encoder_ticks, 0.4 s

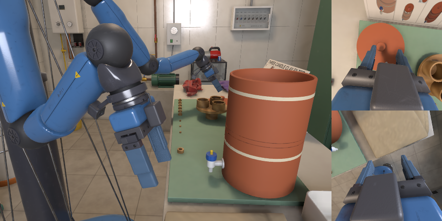R joints 15 -2 136 2 -114 -9, 427 -301 988, 34 -6 -94, -9 -100 3, 75. L joints 48 31 71 22 -76 -45, 563 630 919, 56 8 -83, 7 -100 -4, 56. Torso joints 704. Base. Camera 515 -649 1223, -19 92 -33, 98 19 -1
2221,2027,3593,2074,754,1944,75,2593,2397,2858,2297,1188,1536,56,704,0,0,2048

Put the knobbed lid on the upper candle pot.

2222,2027,3593,2074,754,1943,75,2598,2452,2708,2316,1281,1547,56,704,0,0,2048
